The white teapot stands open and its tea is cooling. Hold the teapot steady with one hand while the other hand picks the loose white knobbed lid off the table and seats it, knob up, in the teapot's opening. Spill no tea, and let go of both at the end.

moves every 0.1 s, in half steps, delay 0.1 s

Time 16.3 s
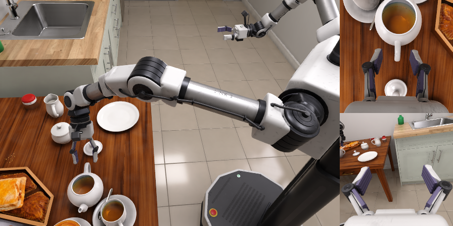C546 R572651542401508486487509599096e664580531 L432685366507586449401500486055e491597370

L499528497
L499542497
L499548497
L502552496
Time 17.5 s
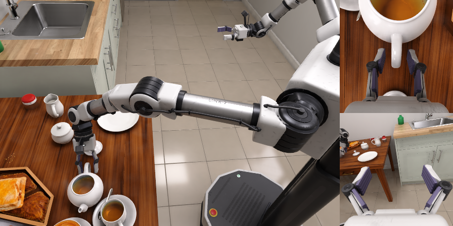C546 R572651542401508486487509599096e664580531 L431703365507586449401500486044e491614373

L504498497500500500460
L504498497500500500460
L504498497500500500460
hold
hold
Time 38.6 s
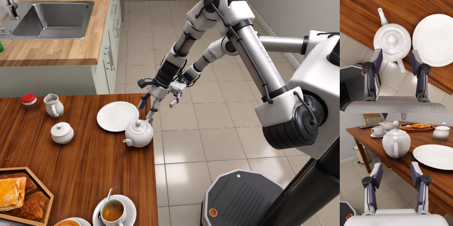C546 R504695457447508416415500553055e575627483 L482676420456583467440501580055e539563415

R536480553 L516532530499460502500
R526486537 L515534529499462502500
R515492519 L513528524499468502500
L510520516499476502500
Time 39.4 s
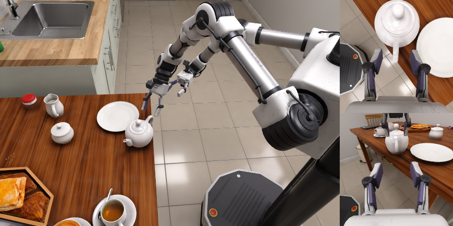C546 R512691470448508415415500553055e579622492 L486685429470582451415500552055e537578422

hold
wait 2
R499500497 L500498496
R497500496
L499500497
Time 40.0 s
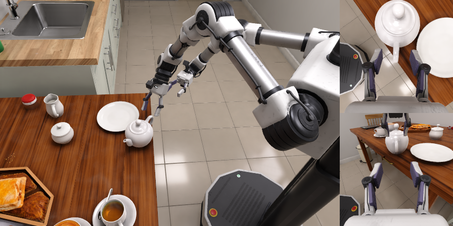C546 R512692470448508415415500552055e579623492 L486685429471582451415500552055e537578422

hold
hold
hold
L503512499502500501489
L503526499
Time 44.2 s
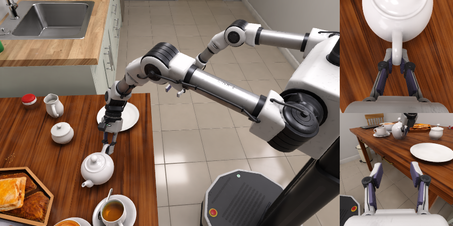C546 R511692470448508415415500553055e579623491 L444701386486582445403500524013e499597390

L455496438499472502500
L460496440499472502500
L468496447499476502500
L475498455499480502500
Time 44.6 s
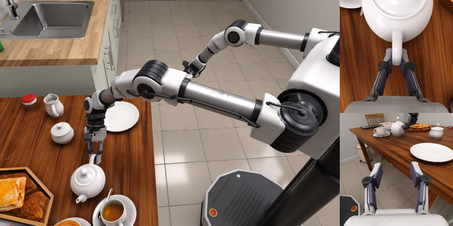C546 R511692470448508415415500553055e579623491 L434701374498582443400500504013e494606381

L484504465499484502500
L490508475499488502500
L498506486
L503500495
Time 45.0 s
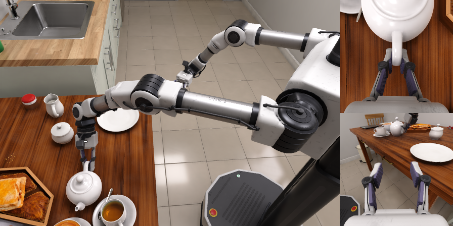C546 R511692470448508415415500553055e579623491 L430703367504582443400500493013e492614376

hold
hold
L504498497500500500540
L504498497500500500540
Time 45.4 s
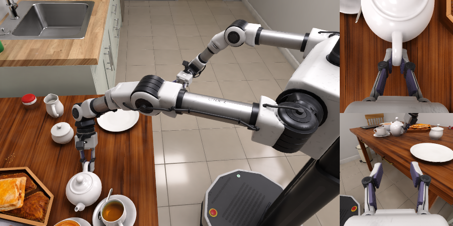C546 R511692470448508415415500553055e579623491 L430703367504582443400500493014e492615376

L504498500499500502540
L504496502501500503530
hold
L504496500500500500500
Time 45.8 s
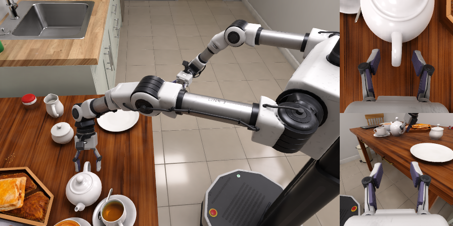C546 R511692470448508415415500552055e579623491 L430703367504582443400499493070e492615376

hold
hold
L504486500
L505470503
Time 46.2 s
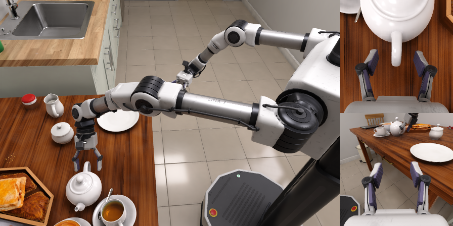C546 R511692470448508415415500553055e579623491 L430703367504582443400500493070e492616376

L505444507
L505418512
L508402511
L513392509
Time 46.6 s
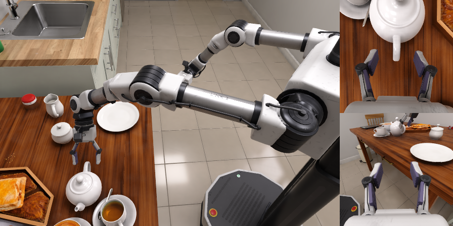C546 R511692470448508415415500552055e579623491 L430691369504582443400499493070e492606375

L519392507
L524396505
L523412502
L519432503
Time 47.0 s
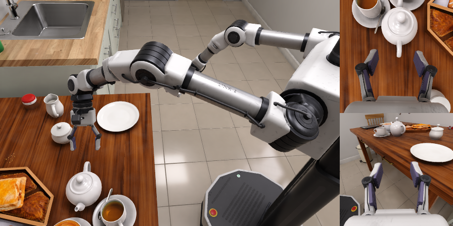C546 R511692470448508415415500552055e579623491 L434671370503582443400499493070e494587373

L513460502
R503498499 L507482499
L505494498
hold
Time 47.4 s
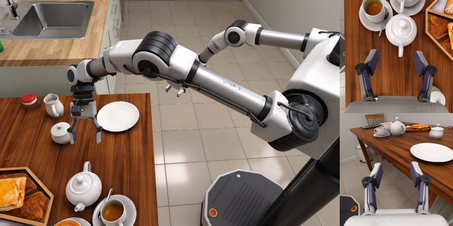C546 R511692470448508415415500552055e579623491 L435664370504582443400499493070e496580372

hold
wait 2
L504498502
L505498503
hold
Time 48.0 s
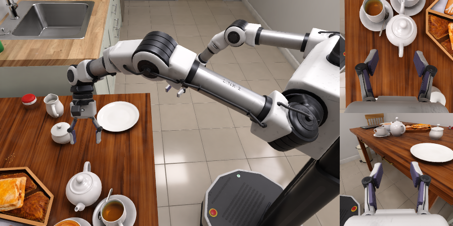C546 R511692469448508415415500553055e579623491 L435664370504582443400500493070e496580372

hold
L504496500
hold
hold
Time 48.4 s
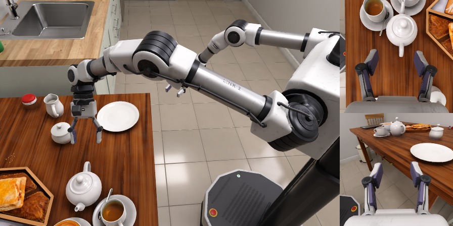C546 R511692470448508415415500553055e579623491 L436664371504582443400500493070e496580372

hold
hold
hold
hold
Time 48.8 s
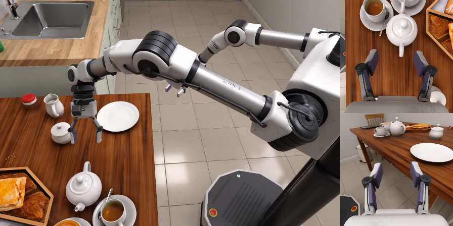C546 R511692470448508415415500553055e579623491 L436664371504582443400500493070e496580372

done
